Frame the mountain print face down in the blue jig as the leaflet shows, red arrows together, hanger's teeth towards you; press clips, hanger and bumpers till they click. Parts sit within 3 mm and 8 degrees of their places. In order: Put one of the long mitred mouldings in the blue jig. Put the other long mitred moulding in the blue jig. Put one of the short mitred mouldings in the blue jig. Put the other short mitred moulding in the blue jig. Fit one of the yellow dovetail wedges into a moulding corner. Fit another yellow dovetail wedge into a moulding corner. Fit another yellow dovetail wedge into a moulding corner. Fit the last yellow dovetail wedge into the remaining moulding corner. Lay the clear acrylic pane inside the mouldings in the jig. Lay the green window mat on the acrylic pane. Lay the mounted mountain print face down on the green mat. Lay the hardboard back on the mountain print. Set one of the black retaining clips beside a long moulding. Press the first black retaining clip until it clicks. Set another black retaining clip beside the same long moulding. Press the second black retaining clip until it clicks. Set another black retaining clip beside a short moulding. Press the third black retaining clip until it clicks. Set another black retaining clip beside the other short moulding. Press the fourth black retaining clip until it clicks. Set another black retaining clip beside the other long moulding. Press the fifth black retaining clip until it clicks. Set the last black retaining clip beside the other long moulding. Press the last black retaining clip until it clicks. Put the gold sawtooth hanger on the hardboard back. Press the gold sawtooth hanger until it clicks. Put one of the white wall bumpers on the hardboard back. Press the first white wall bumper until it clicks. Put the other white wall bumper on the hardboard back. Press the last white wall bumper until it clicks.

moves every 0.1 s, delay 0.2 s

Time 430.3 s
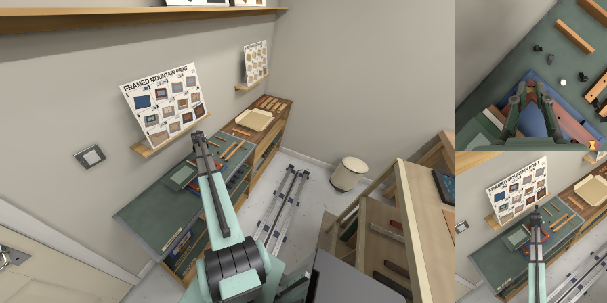C542 R450691464490588546598500520017e463638414 E444542

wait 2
R501502499505500504500
R501504498510500508500
R502505496515500512500
R503505496517500513500
R503504497515500512500
R503503497512500509500
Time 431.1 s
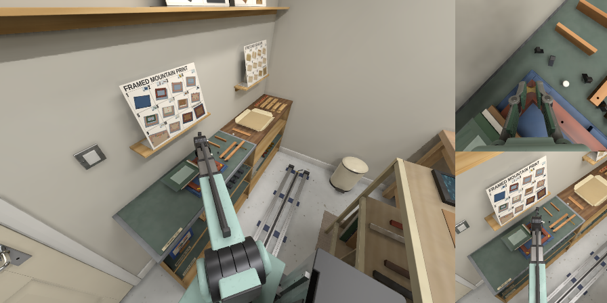C542 R451692463481579558597508521017e468644406 E444542

R501502498
R501503499
R500503500
hold
R501502500501500499500
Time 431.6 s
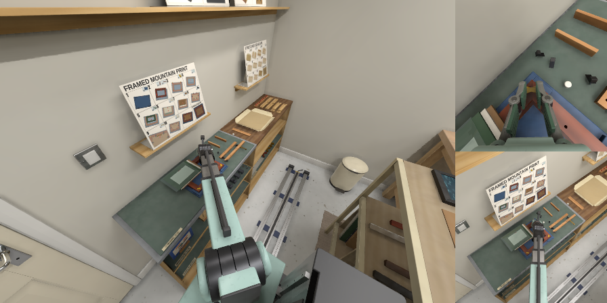C542 R451694462475571566597514522017e472649401 E444542

R501501500501501497500
R500502500502501492500
R497501500502502487500
R497501499501502488500
R498501498498501493500
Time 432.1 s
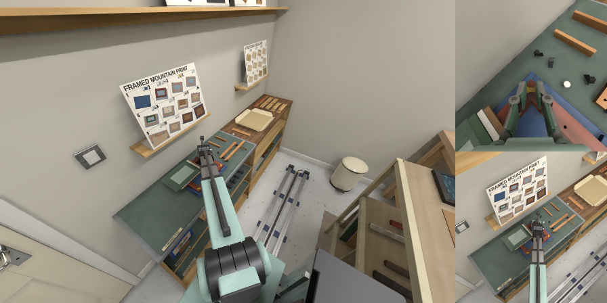C542 R451694462481571567597506521017e469649400 E444542

R499501500492500496500
R499500502485500496500
R499501503480500496500
R499501504479500496500
R499502503485500497500
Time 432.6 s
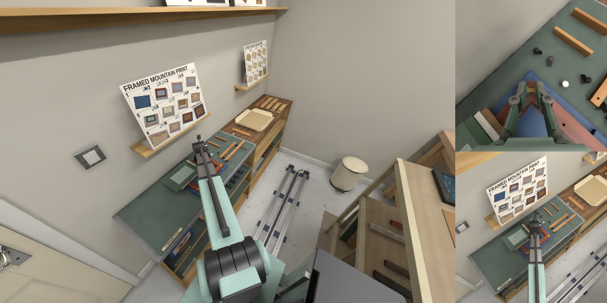C542 R450695463489581557598500520017e464645407 E444542

R499503501
R500504500498500500500
R500503500
R500503500
hold
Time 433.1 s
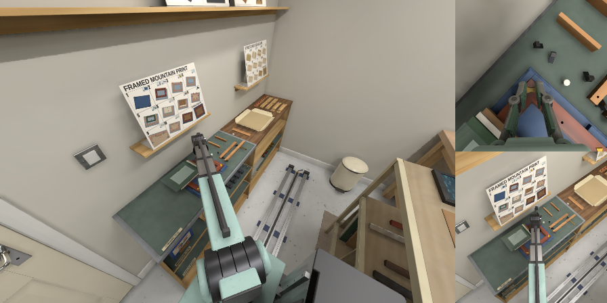C542 R450696464490588546598500520017e463643414 E444542

hold
R500501500500500500510
R500500500500500500509
hold
hold
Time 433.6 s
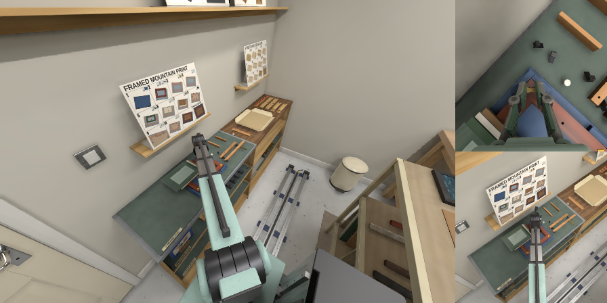C542 R450696464490588546598500520025e463643414 E444542

R500499500
R500493500
R499483498501499500500
R498466490506498500500
R496450481511497500500
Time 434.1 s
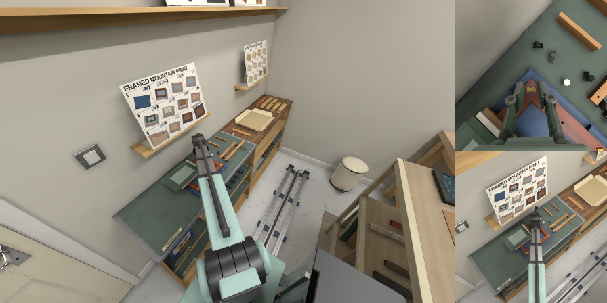C542 R450694463490588546598500520026e463641413 E444542

R493438470516495499500
R490433462519493497500
R484440453521491488500
R478452444522490478500
R471470438521489467500
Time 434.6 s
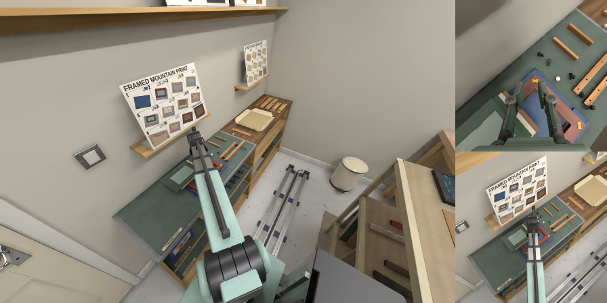C542 R447670451489577563596491527026e462626391 E444542

R467484435520490460500
R464494433519493456500
R462497432518497456500
R461499430517502458500
R461502430515506461500
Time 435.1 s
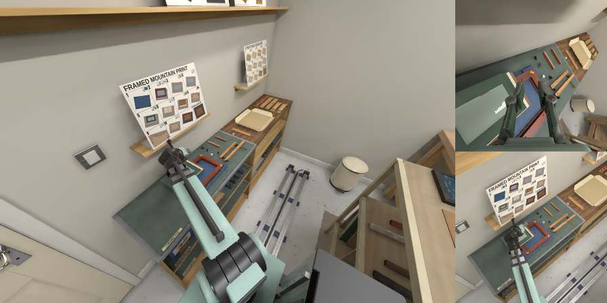C542 R434662423517554583571435528026e440631357 E444542

R460515434513508464500
R461530441510509466500
R465548454506508470500
R470558466502507475500
R476558476499506480500
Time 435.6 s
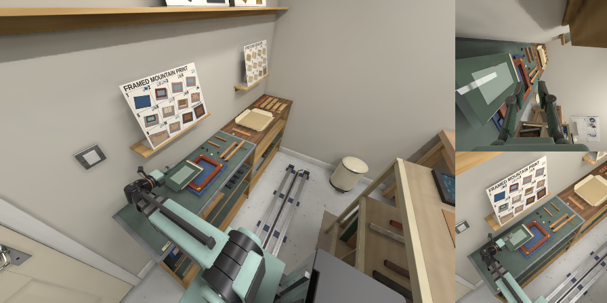C542 R417670397545521587529405508026e413652335 E444542

R481552483498505485500
R487538489498504489500
R492526493498503493500
hold
R499506498
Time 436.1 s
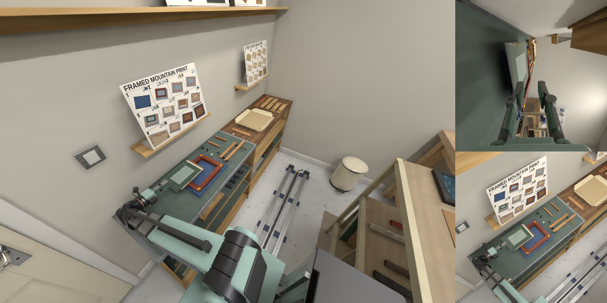C542 R410690389554510584507401508026e400674331 E444542

hold
R500501500
hold
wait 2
R502504497500500500491
R504509493
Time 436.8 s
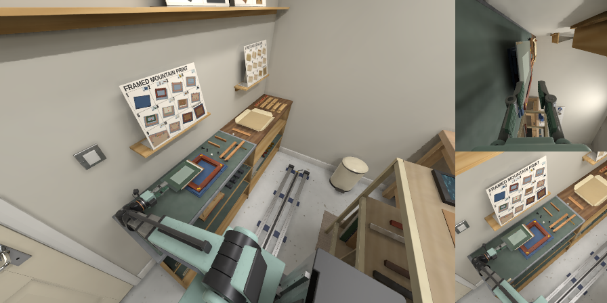C542 R409691389555510583506401509026e399675331 E444542

R507515489
R510518489
R513515498
R514510508
R514506516
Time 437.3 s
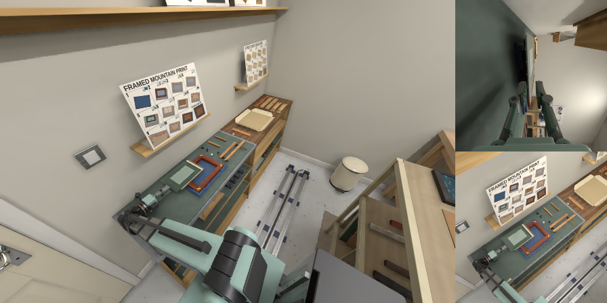C542 R412697385555510583506401508017e402680328 E444542

R513503517
R511501516
R510501515
R509501514
R509501513
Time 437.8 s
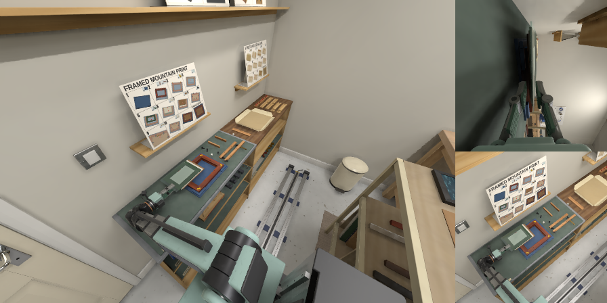C542 R418698392555510583506401508017e406681334 E444542

R508501511
R506501509
R504500506
R502500503
hold
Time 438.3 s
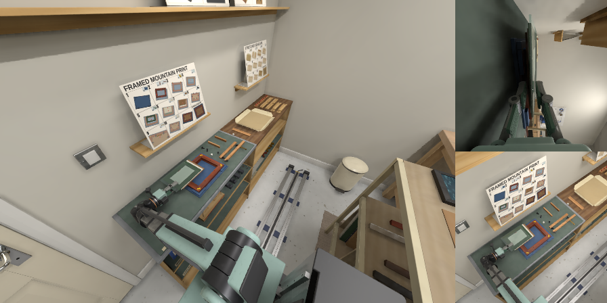C542 R421699397555510583506401509017e409681338 E444542

hold
hold
R500500500500500500483
hold
hold
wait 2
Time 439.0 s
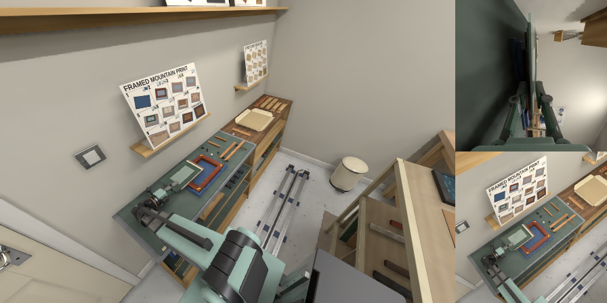C542 R421699397555510583506401508013e409681338 E444542

hold
hold
hold
hold
hold
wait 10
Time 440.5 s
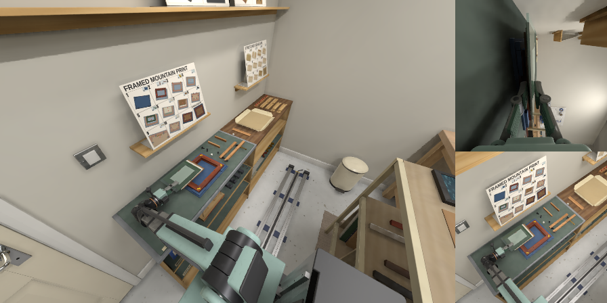C542 R421699397555510583506400508012e409682338 E444542

hold
hold
hold
hold
hold
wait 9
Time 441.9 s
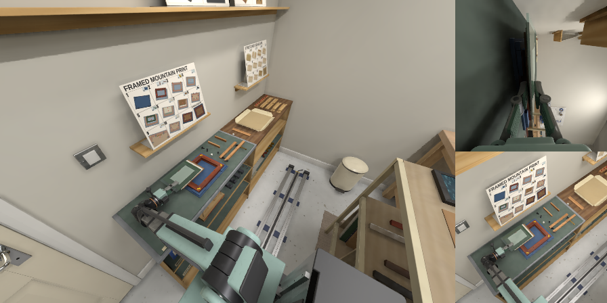C542 R421699397555510583506400508012e409682338 E444542

hold
hold
hold
hold
hold
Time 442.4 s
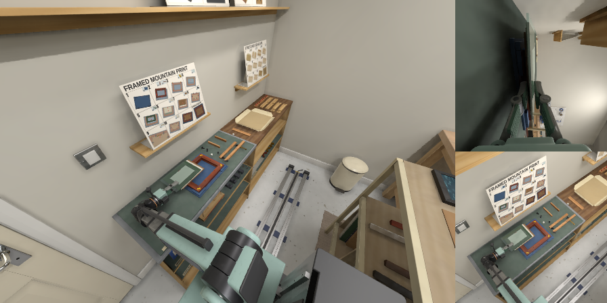C542 R421699397555510583506400508012e409682338 E444542

hold
hold
hold
hold
hold
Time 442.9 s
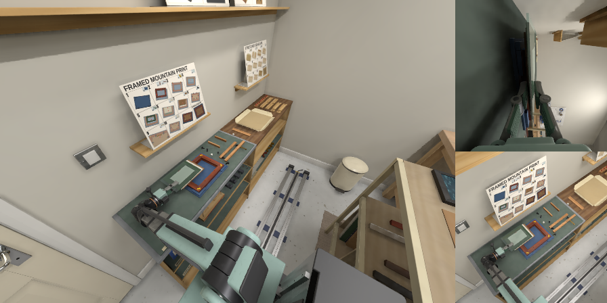C542 R421699397555510583506400508012e409682338 E444542

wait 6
R500497500
R500492501
R501486501
R501480502
R502476502
R502473503
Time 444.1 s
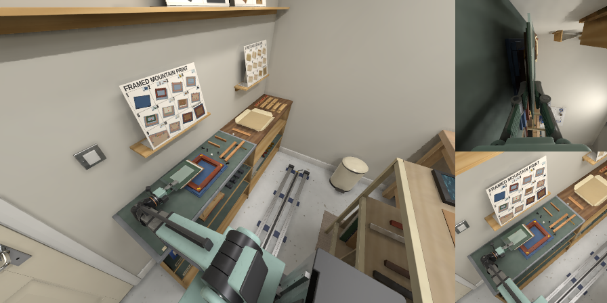C542 R421695397555511583506401509012e409678338 E444542

R507473512
R516476528500500499500
R524483543
R529489552500500500500
R530495555500500500500
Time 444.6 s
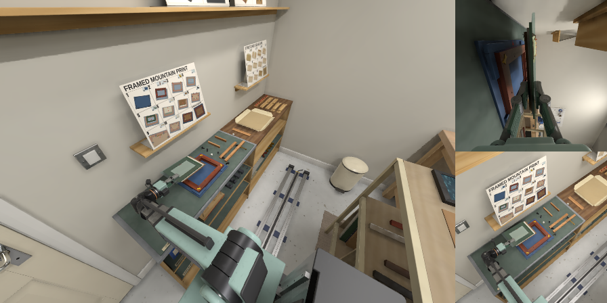C542 R426685405555512583506401510012e413669344 E444542

R530498557
R531500557500500500500
R531501557
R531502556500500500500
R531502557500500500500
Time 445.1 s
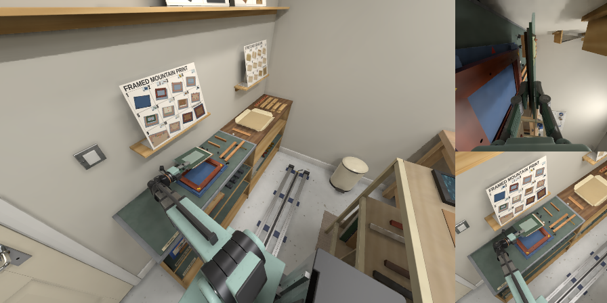C542 R438684429555514583507401512012e423668365 E444542

R531502557500500500500
R531501557500500500500
R531501557500500500500
R531501557500500501500
R531502557
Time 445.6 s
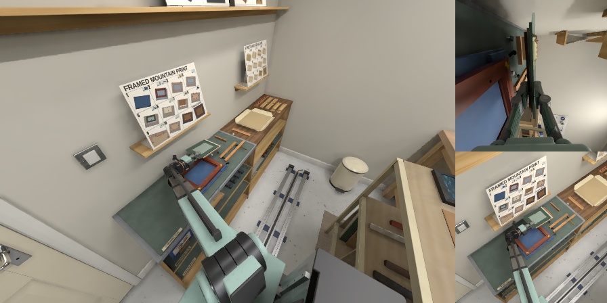C542 R451684453554515582507401513012e433668386 E444542

R531502557500500501500
R530503557
R530505557500500500500
R529508554500500500500
R527511549500500501500
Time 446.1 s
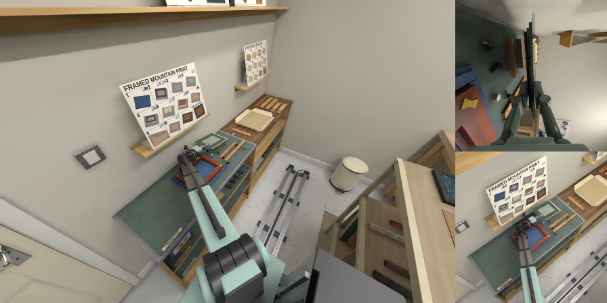C542 R464686478554517582509401514012e443669409 E444542

R521515538
R512518523
R506519511
R501516503
R500511501
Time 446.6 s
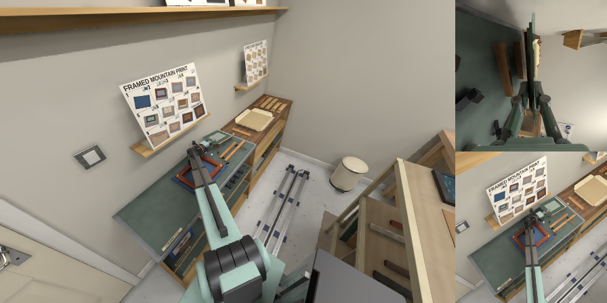C542 R472692492554518582510402515012e450674423 E444542

R500506500
hold
hold
hold
hold
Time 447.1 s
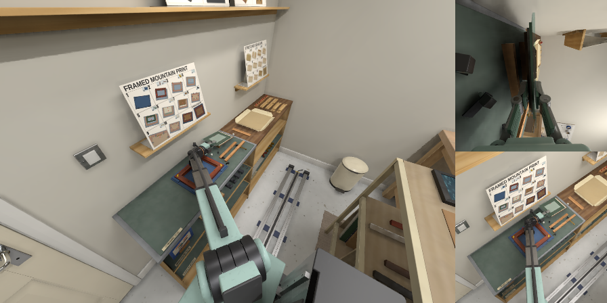C542 R472695493554517582510402515012e450677423 E444542

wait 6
R500500500500500500512
hold
hold
hold
hold
R500504500498500502500
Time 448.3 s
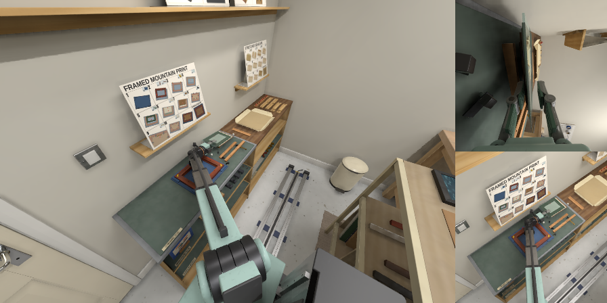C542 R472695493554518582510402515024e450677423 E444542

R500509500494500504500
R499513500492500505500
R499514499491500506500
R496509494493500505500
R492502487
R488496481
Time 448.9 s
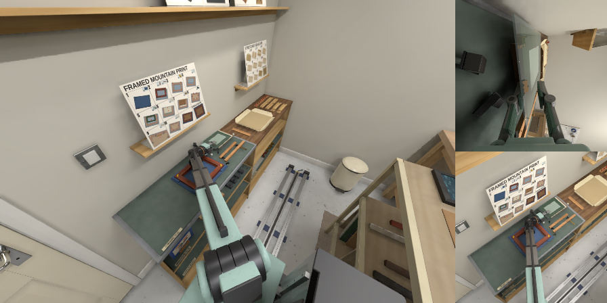C542 R472699492553528580515404523024e450675424 E444542

R485493478
R483491476
R483489474
R485483477
R490477483499500500500
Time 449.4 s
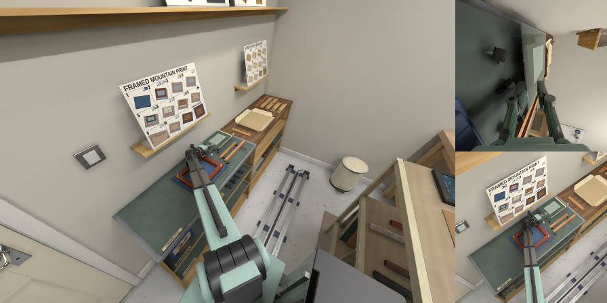C542 R466697484552531580517405525024e445672416 E444542

R496478491497500502500
R501484495494500504500
R504491498
R503496500496500502500
hold
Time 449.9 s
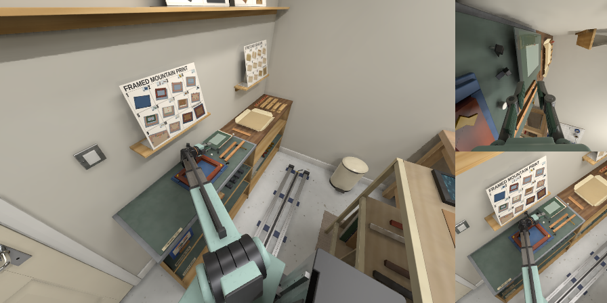C542 R464690478551535578520406529024e445662412 E444542

hold
hold
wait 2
R500505500501500500489
R500511500
R500519502
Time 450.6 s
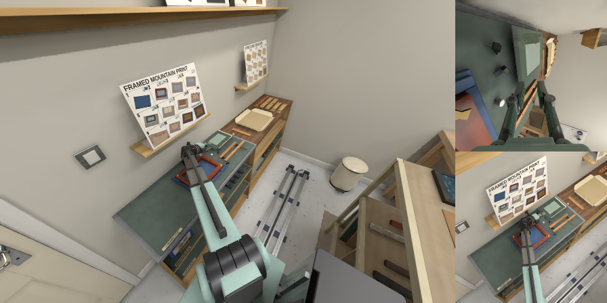C542 R464689478551538577521407532024e445662412 E444542

R501522503
R504520507
R507515511
R508510512
R507506510
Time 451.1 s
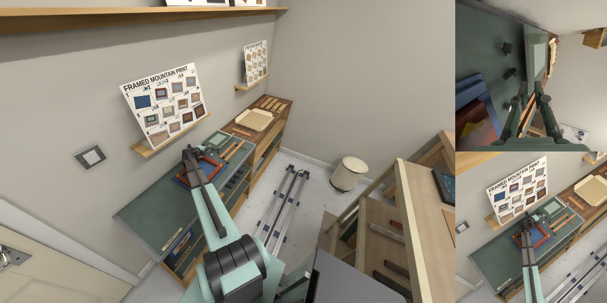C542 R465696480551537578520407531013e446669414 E444542

R504503506
hold
hold
hold
R500500500500500500487
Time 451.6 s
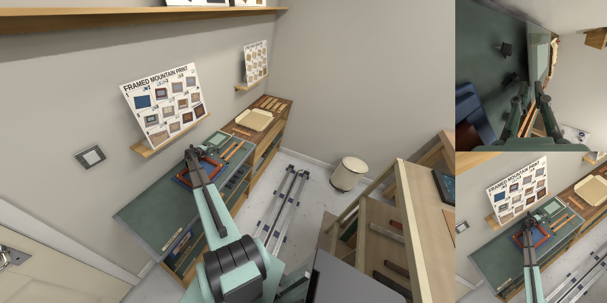C542 R467699483551537578521407531013e447670417 E444542

hold
hold
hold
R499499500
R499492500503500498500
R499483500506500496500
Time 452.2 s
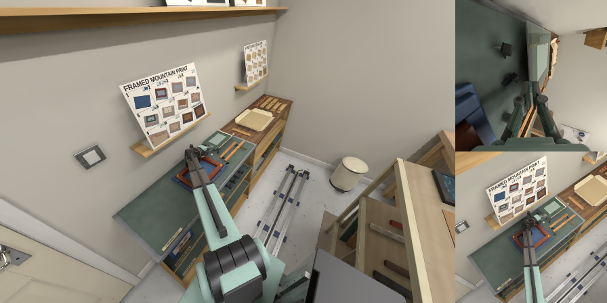C542 R467699483551537578520407531004e447670417 E444542

R500475499509500494500
R500471499511500493500
R500472498509500494500
R498475494
R492478475502500498500
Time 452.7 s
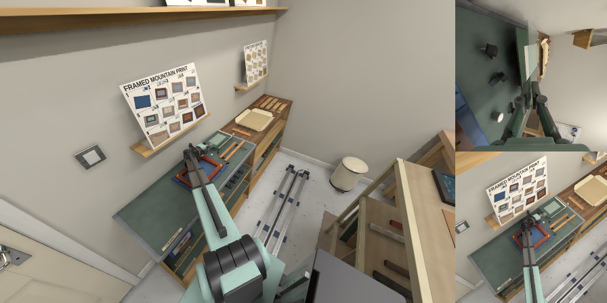C542 R467690483553525581514403520002e446669414 E444542

R486481453501500498500
R480486433500500498500
R477491424500500498500
R475496421499500498500
R475499420499500497500
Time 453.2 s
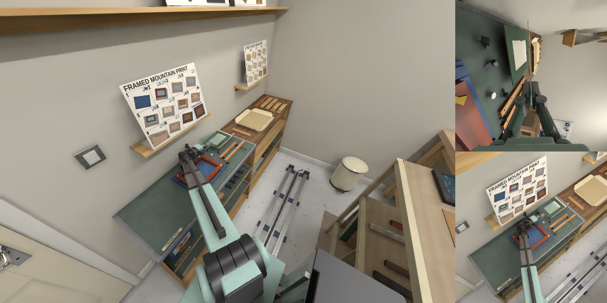C542 R462682467554521582510402518001e441663396 E444542

R475500419
R475500419499500497500
R475500419
R475500420499500498500
R476502421499500498500
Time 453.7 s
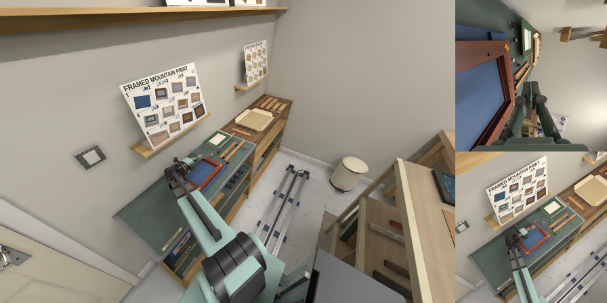C542 R451681432554520582507402519001e434662364 E444542

R476504423499500497500
R479509432
R482513443499501498500
R488516463
R494518480
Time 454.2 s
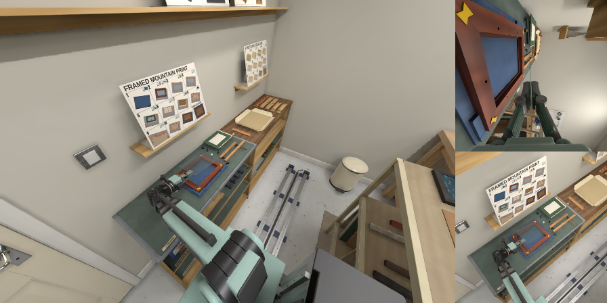C542 R442683400555519582503402520001e428664337 E444542

R498519493499500500500
R499518499
R499513500500498500500
R500507501500497500500
R500505500502498502500
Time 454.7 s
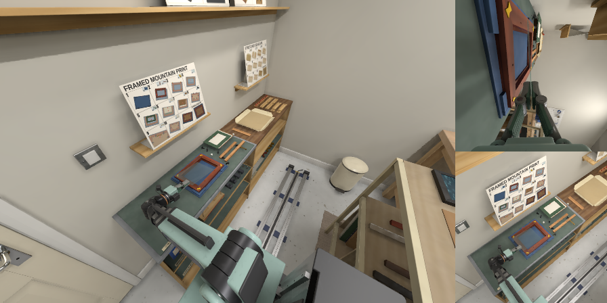C542 R439690393555519581503402521001e427669333 E444542

R501506500503500505500
R500507500504501506500
R500507500504501506500
R500504500502501504500
hold
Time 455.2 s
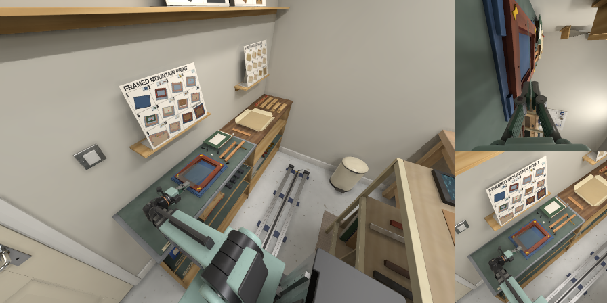C542 R440693393553519583507402518001e428671333 E444542

hold
R500500500
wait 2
R500500500500500500510
R500500500500500500507
hold
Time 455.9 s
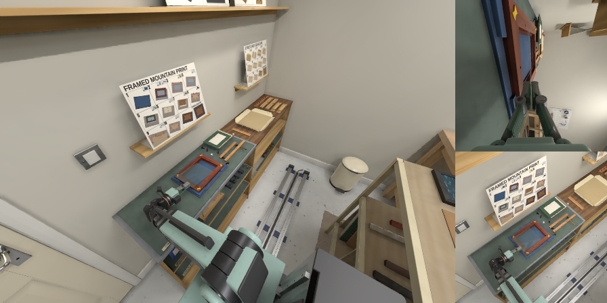C542 R440694393553519583510402516001e428672333 E444542

hold
R500503500
R500508500499501501500
R499512500
R499514500
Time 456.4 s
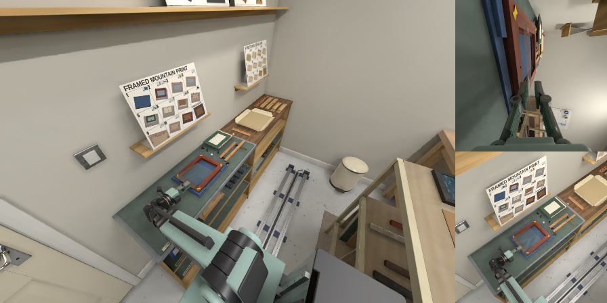C542 R440694393553519583510402516013e428672333 E444542

R497511497
R494506491499500501500
R493500489498500502500
R495496492496500503500
R499495498494500504500
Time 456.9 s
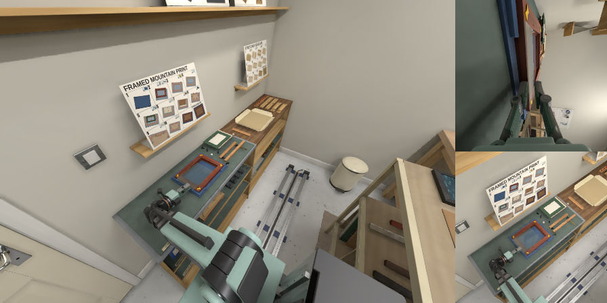C542 R438698391553521582512402518013e426675332 E444542

R501494501492500505500
R501494502492500505500
R501493503492500505500
R501495506494500504500
R501497512496500503500
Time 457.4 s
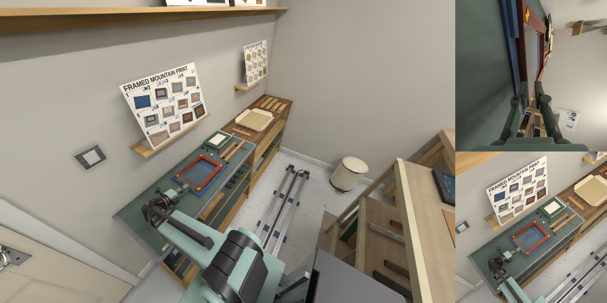C542 R438696390552532579517405527013e427667333 E444542

R501500516
R500500519
R500501519
R500501519
R500501520
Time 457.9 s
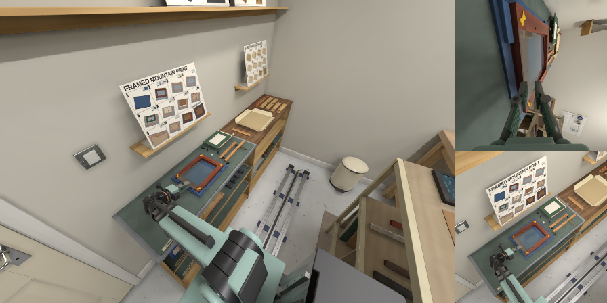C542 R438695396551537578521407531013e427665338 E444542

R500500520
R501500518
R503500514
R503500510
R503501507
